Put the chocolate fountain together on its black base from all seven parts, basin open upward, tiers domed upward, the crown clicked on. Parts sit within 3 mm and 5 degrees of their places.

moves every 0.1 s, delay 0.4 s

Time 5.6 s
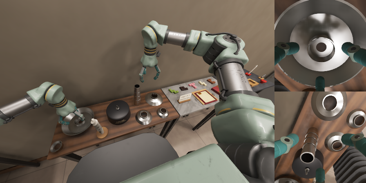C546 R517588366500600500530500405079t500452647i541524647m459524647e580535333 L402635321500600500471500596079t500548647i541476647m459476647e368566259

hold
L501498498
hold
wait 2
L501511500t500495500i496503500m504503500
L502523501
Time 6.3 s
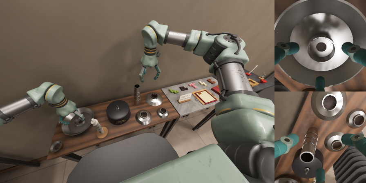C546 R517588366500600500530500404079t500452647i541524647m459524647e580534333 L402634321500600500471500596079t500548647i541476647m459476647e368566259

R501499499 L502531500t500495500i496503500m504503500
L502530500t500495500i495502500m505503500
L501520499t500495500i495502500m505503500
L501510499t500495500i495503500m505503500
Lt500495500i495503500m505503500
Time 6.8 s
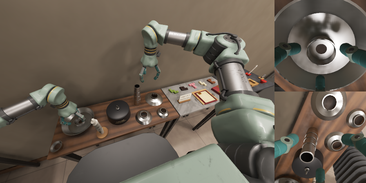C546 R517588366500600500530500404079t500452647i541524647m459524647e580534333 L402639321500600500471500596071t500544647i538478647m462478647e369568260

Lt500499500i495503500m501500500
Li498501499m502501499
Lt500492498i490506497m511506497
Lt500484496i482511493m520511493
Lt500479494i476514490m525515490
hold
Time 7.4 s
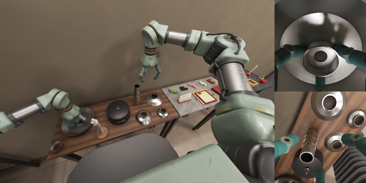C546 R517588366500600500530500404079t500452647i541524647m459524647e580535333 L402646321500600500471500596060t500539647i532482647m467481647e370573260

hold
Rt500504500i496498500m504498500 L500488499
Rt500505500 L501475500
Rt500505500i496497500m504497500 L504457501
Rt500505499i494497499m506497499 L508442503
Rt500513497i484490496m516490496 L515435506
Rt500501500i499500500m501500500 L522434509
Rt500497501i504502501m496502501 L532439514
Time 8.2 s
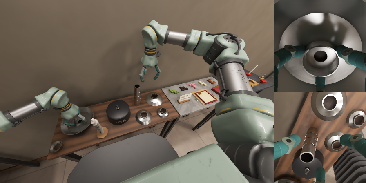C546 R517588366500600500530500404072t500456647i538522647m462522647e580534333 L403642321500600500471500596056t500537647i531482646m469482646e370571260

Ri508505502m492505502 L540445517
L548454521
L554463524
L560473524
L563480521e542494543
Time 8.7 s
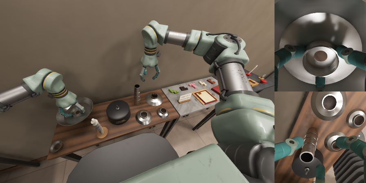C546 R517588366500600500530500404063t500460646i534520646m466520646e580534333 L411617325500600500471500596056t500537647i531482646m469482646e371559265

L566485514e542499539
L568489506
L570494501
L568501499
L562514498
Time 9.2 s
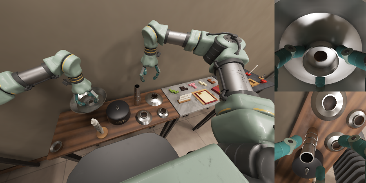C546 R517588366500600500530500404068t500458647i536521647m464521647e580534333 L433605334500600500471500596056t500537647i531482646m469482646e384550281

L552526498
L535532498
L518531498
L506520498
hold
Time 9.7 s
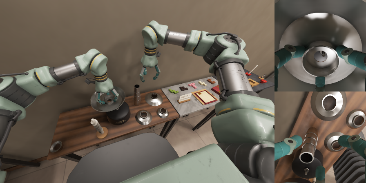C546 R517588366500600500530500404068t500458647i536521647m464521647e580535333 L461606336499600500471500596056t500537647i531482646m469482646e402552295

hold
hold
hold
hold
hold
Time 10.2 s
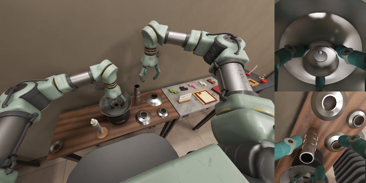C546 R517588366500600500530500404068t500458647i536521647m464521647e580535333 L468616335500600500471500596056t500537647i531482646m469482646e408560298

R498498498 L498498498
hold
hold
hold
hold
L499499499
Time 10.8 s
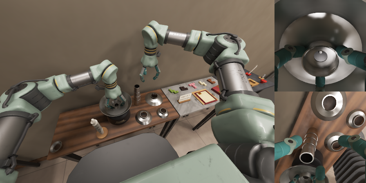C546 R517588366500600500530500404068t500458647i536521647m464521647e580535333 L468616335500600500471500596056t500537647i531482646m469482646e408560298

L499501500t500480493i478515490m523515490
L499507500
L499513499
L500518499
L500519499
L500519498
L499517498
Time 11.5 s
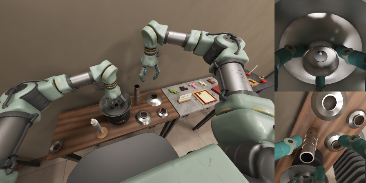C546 R517588366500600500530500404068t500458647i536521647m464521647e579534333 L467617336500600500471500596056t500537646i531482646m469482646e408561298

L499511498
L499505498501499500500
hold
hold
hold
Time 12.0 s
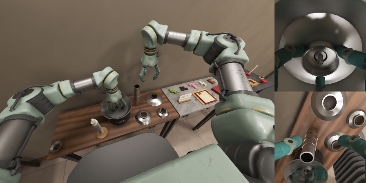C546 R517588366500600500530500404068t500458647i536521647m464521647e579534333 L467625336500600500471500596056t500537646i531482646m469482646e408566297

R491503496 Lt500485496i483511494m517512494
R482507493 L499496499t500495499i494504499m506504499
R468513489 L499489499t500501500i501500500m499500500
R459517486 L499479499t500502500i502499500m498499500
R460517486 L498463497t500503500i503499500m498498500
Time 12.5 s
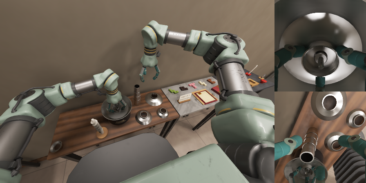C546 R517588366500600500530500404068t500458647i536521647m464521647e579534333 L467627336500600500470500595056t500537646i531483646m469482646e408568297

R467514488 L496451492t500504500i503498500m497498500e495472501
R480508492 L490446483t500505500i506496500m494497500
R490503495 L484448474t500504500m495497500
L477454464
L473461457
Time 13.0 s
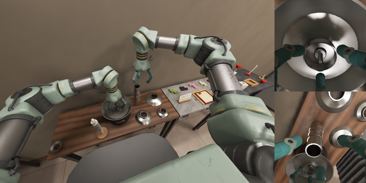C546 R505593362500600500530500405068t500458647i536521647m464521647e571538336 L467622336500600501470499595061t500539647i533482647m467481647e408564297

L469469451
L467475449499500500500
L467482449
L468487451
L475496461
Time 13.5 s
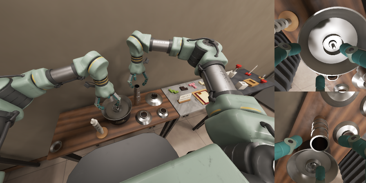C546 R500596361500600500530500404068t500458647i536521647m464521647e567539337 L460602325500600501470499595073t500544647i538478647m461478647e398552293

L483504472
L491506484
hold
L499501497
hold
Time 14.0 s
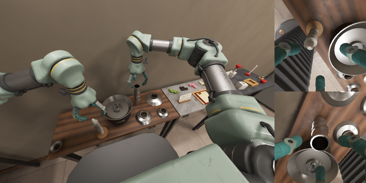C546 R500596361500600500530500404068t500458647i536521647m464521647e567539338 L448595306500600501470499595073t500544647i539478647m461478647e383548281

hold
hold
hold
hold
L501499499
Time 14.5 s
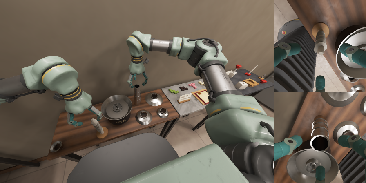C546 R500596361500600500530500404068t500458647i536521647m464521647e567539337 L445597302500600500470500595073t500544647i539478647m461478647e381550278

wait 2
L502511499t500495500i496503500m504503500
L502524499
L502540499t500495500i496502500m504503500
L501548500t500495500i495502500m505502500
L500545499t500495500i495502500m505502500e499534496
L500535498t500495500i495503500m505502500e500529496
L500521498t500495500i495503500m505503500e500518497
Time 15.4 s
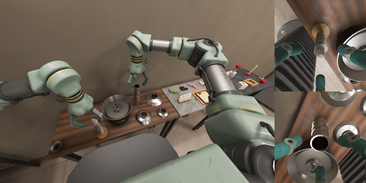C546 R500596361500600500530500404068t500458647i536521647m464521647e567539338 L446601302500600500470500595066t500540647i536480647m464480647e381552278

Lt500495500i495503500m505503500
Lt500495500i495503500m505503500
Lt500495500i495503500m505503500
Lt500495500i495503500m505503500
Lt500495500i495503500m505503500
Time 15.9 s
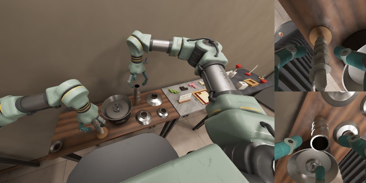C546 R500596361500600500530500404068t500458647i536521647m464521647e567539337 L446617302500600500470500595051t500533647i529483647m471483647e381564277

Lt500495500i495503500m505503500
Lt500495500i495503500m505503500
Lt500495500i495503500m505503500
Lt500495500i495503500m505503500
Lt500499499i498501499m502501499
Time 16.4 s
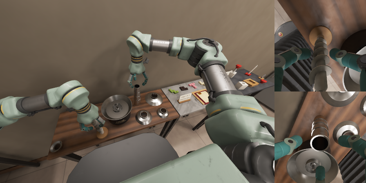C546 R500596361500600500530500404068t500458647i536521647m464521647e567539337 L446617302500600500470500595035t500525647i522487647m478487647e381565277

Lt500493497i490506495m510506495
Lt500486493i482511489m519511489
Lt500481491i477513486m523514486
Lm522513486
hold
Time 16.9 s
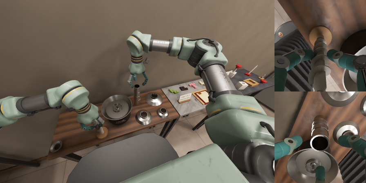C546 R500596361500600500530500404068t500458647i536521647m464521647e567539338 L446617302500600500470500595027t500522647i518489647m481489647e381564277

hold
L501488499
L501476499
L502459501
L504447504
L508439512
L514439520
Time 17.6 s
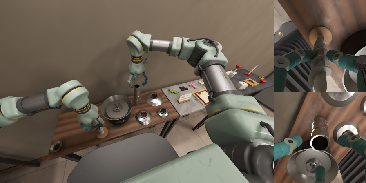C546 R500596361500600500530500404068t500458647i536521647m464521647e567539337 L446617302500600500470500595024t500520646i517490646m483490646e381564277

L522448532
L529460541
L533472549
L535482552
L535491553
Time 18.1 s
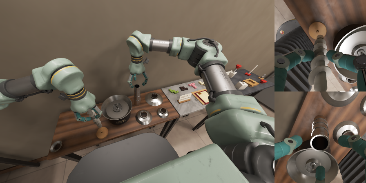C546 R500596361500600500530500404068t500458647i536521647m464521647e567539338 L448597306500600500470500595024t500520646i517490646m483490646e384550281

L533500549
L525509536
L515516522
L506514509
hold
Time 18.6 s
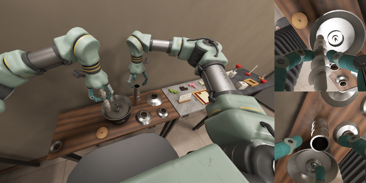C546 R500596361500600500530500404068t500458647i536521647m464521647e567539337 L461585325500600499470501595024t500520646i517490646m483490646e400539293

hold
hold
L500499499
hold
R500506499t500505500i495497500m505497500
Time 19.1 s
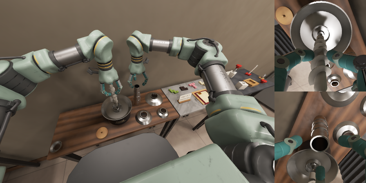C546 R500596361500600500530500404068t500458647i536521647m464521647e567539337 L467590335500600500470500595024t500520646i517490646m483490646e409541298

R500518500 L500499499
R500534499t500505500 L500502499
R500548499t500505500i495497500m505497500 L500508499
R500551499t500506500i495497500m505497500 L500513499
R500545499t500506500i495497500m505497500 L500516499e499517501
